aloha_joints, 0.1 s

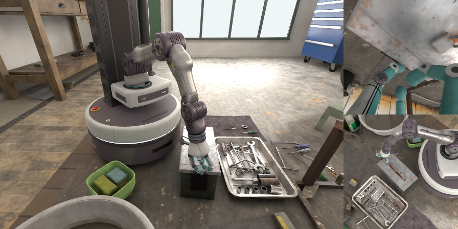R joints 6 63 88 13 -64, 530 -53 172, 26 -3 -97, 52 85 11, 8, tips 0 1 123, 14 8 91, -14 8 91. Torso joints 19. Camera 796 -430 656, -65 58 -48, 67 74 -1
[0.112, 1.102, 1.544, 0.233, -1.120, 0.07, 0.000, 0.001, 0.123, 0.014, 0.008, 0.091, -0.014, 0.008, 0.091, 0.019]

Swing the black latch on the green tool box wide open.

[0.112, 1.116, 1.549, 0.218, -1.121, 0.07, 0.000, 0.000, 0.123, 0.014, 0.008, 0.091, -0.014, 0.008, 0.091, 0.019]
